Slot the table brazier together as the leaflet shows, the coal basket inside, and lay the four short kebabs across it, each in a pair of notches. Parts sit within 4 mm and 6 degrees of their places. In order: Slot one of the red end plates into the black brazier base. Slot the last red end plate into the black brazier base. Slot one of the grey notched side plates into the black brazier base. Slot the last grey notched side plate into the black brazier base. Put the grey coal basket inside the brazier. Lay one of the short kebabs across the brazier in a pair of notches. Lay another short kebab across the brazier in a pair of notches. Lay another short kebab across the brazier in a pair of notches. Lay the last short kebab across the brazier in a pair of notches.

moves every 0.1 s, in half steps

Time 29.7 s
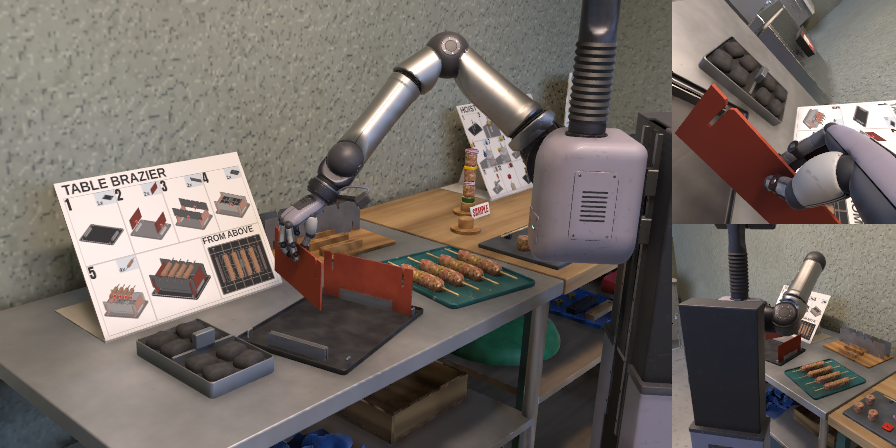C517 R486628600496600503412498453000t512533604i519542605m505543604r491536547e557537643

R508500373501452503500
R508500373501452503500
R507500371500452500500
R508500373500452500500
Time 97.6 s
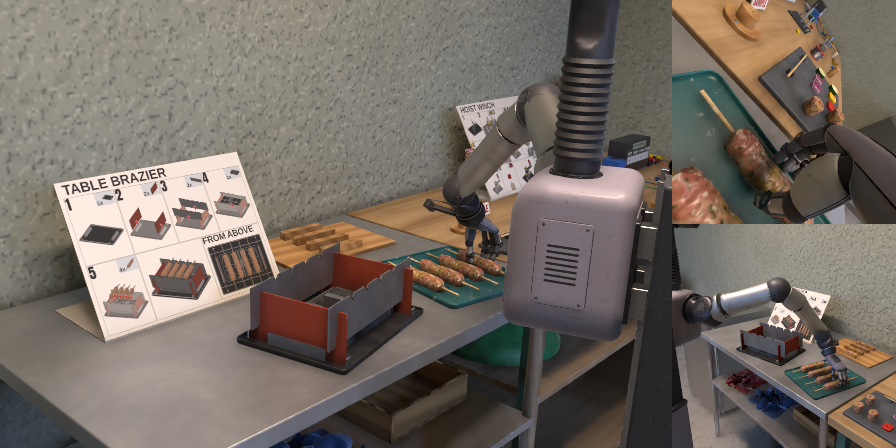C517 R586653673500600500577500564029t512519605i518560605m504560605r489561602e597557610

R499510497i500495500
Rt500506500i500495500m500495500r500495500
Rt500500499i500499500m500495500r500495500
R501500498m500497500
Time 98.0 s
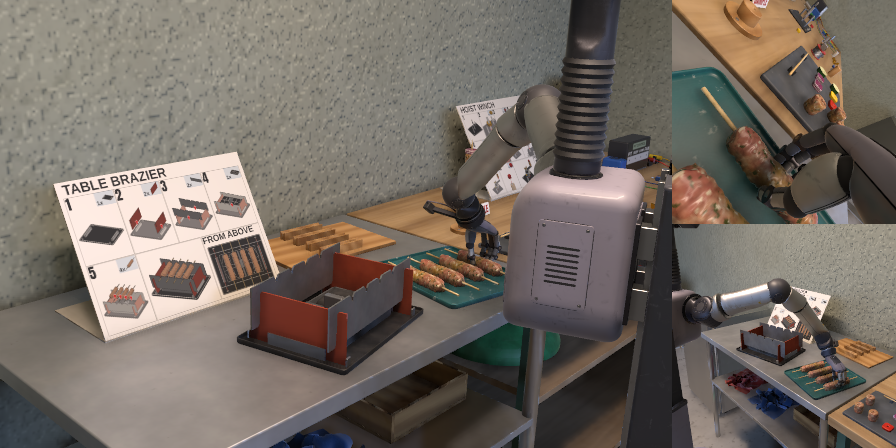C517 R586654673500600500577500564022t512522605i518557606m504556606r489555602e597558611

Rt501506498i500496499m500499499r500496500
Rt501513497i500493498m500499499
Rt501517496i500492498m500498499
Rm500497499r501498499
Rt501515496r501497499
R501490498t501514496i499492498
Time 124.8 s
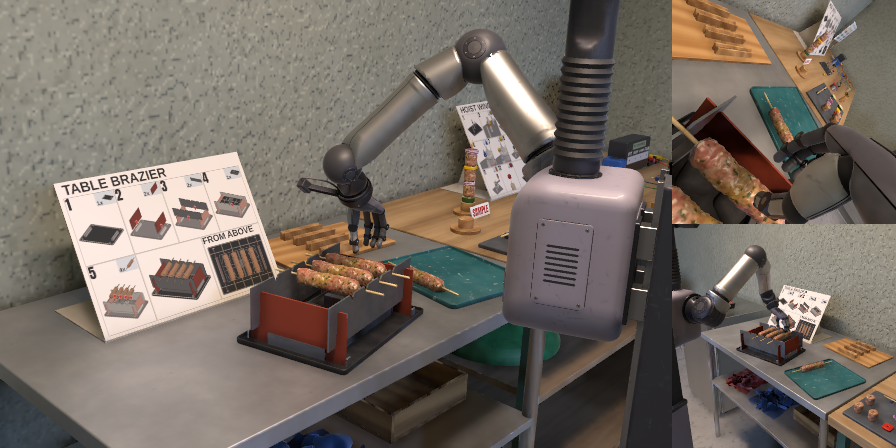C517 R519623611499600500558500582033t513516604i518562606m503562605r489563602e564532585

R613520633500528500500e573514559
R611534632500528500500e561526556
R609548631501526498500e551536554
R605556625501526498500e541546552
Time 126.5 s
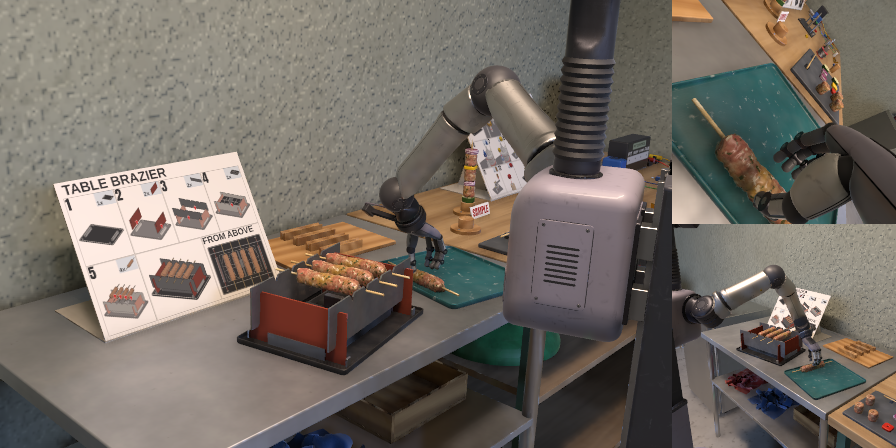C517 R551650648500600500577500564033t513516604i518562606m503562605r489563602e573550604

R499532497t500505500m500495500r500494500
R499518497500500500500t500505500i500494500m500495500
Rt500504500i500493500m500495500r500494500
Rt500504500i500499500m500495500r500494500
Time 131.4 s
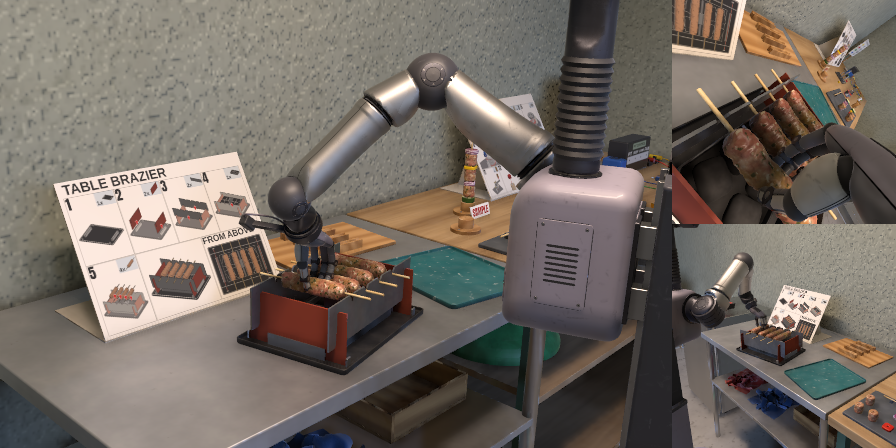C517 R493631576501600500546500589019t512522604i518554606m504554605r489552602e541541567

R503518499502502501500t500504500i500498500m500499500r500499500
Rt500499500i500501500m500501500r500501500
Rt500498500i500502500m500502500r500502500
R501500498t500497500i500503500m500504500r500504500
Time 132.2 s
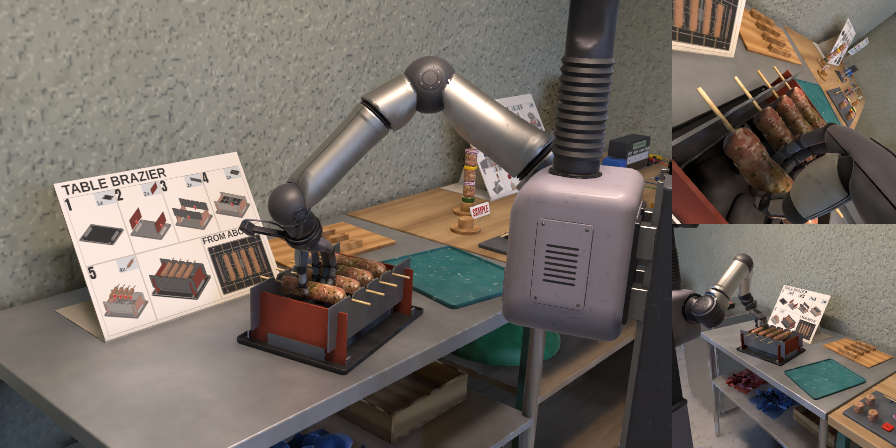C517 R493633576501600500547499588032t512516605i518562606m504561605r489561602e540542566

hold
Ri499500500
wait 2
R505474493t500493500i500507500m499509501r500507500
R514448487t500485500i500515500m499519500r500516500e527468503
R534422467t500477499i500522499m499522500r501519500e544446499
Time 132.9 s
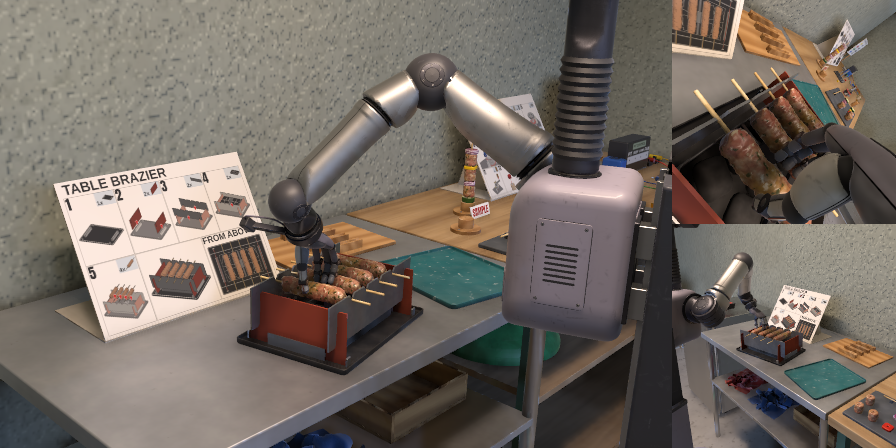C517 R494630576500600501547499588044t512511605i517568606m503569606r489568603e541540566

R556412446t500482499i500517499m500517499r501515499
R571408430r500510499
R578410425m501503500
R577414426e571438482
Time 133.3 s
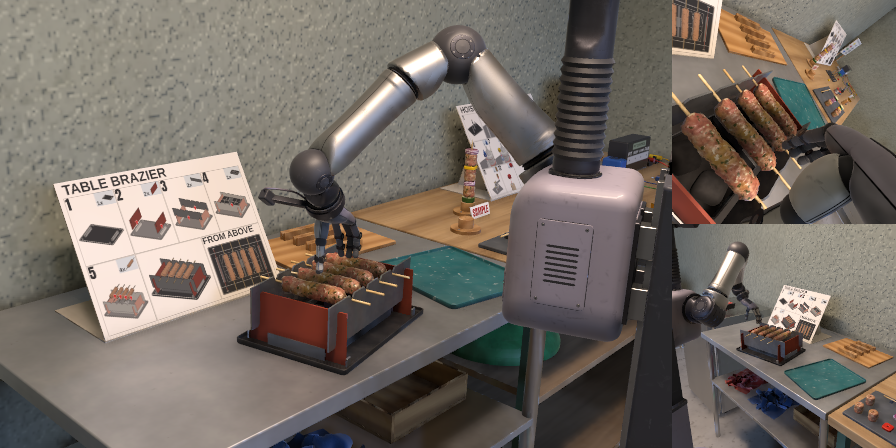C517 R504615566500600501547500588078t512494604i517585605m503585605r489585602e551528563

R570422432
R555438447
R541456461
R523474477
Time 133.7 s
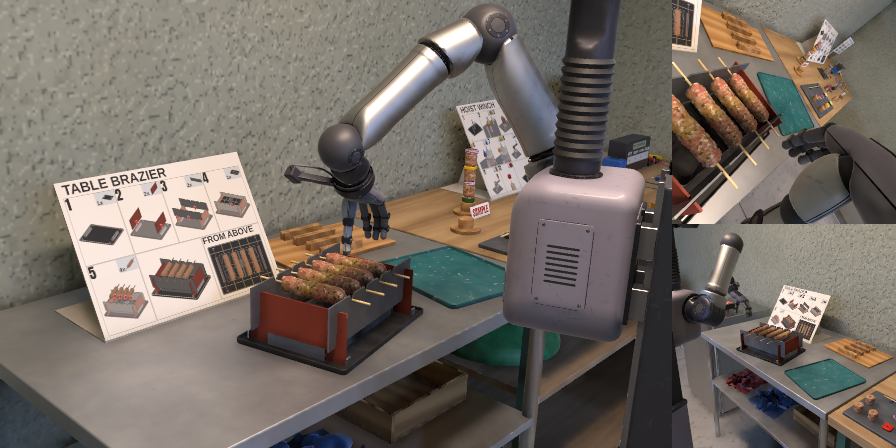C517 R514604557500600501547499588079t512493604i517585605m504586605r489585602e561521561

hold
hold
hold
hold
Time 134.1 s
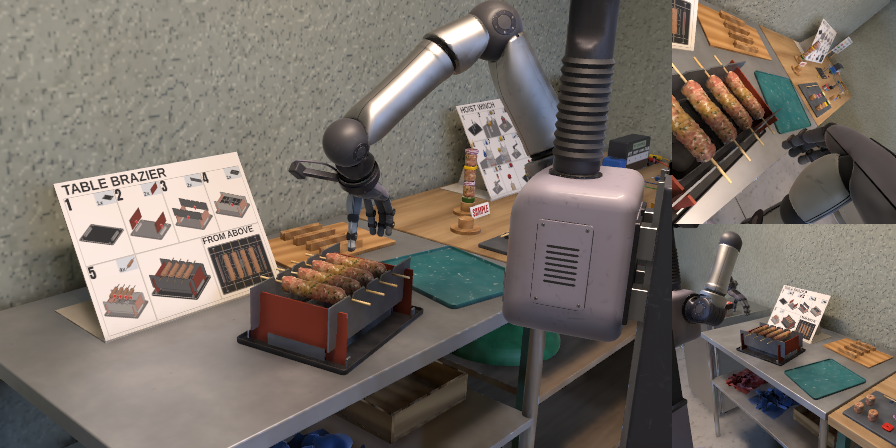C517 R515603556500600501547499588079t512493604i517585605m504585605r489585602e562520560

hold
hold
hold
hold
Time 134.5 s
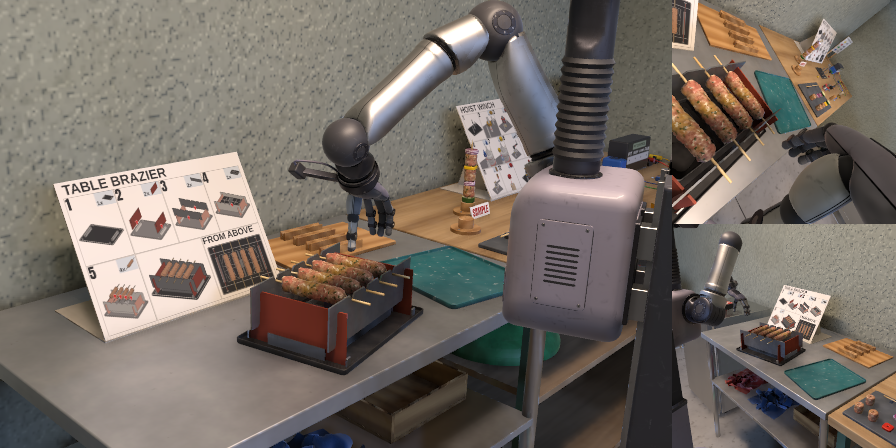C517 R515603556501600500547499588079t512493604i517585605m504585605r489585602e562520560

hold
hold
hold
hold
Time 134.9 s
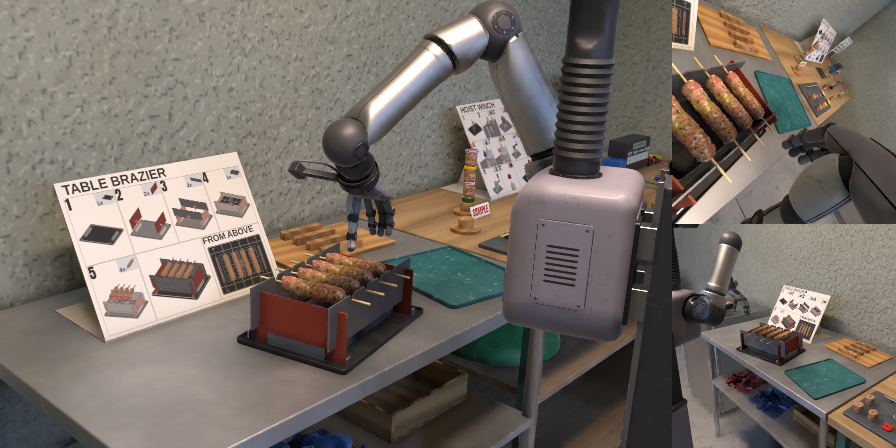C517 R515603556501600500547499588079t512493604i517585605m504585605r489585602e562520560

done
